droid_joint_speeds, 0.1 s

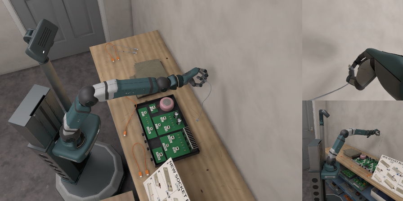R joints -31 23 76 -10 -36, 715 379 415, 87 11 -48, 27 71 65, 2, tips 17 34 106, 19 57 108, 7 45 63. Torso joints 486. Base. Camera 674 -448 1410, -16 53 -83, 96 30 0

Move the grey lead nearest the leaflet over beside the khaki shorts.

[-0.31, -0.20, 0.07, 0.38, 0.00, 1.00, 0.000, 0.000, 0.000, 0.000, 0.000, 0.000, 0.000, 0.000, 0.000, 0.000, 0.000, 0.000, 0.00]
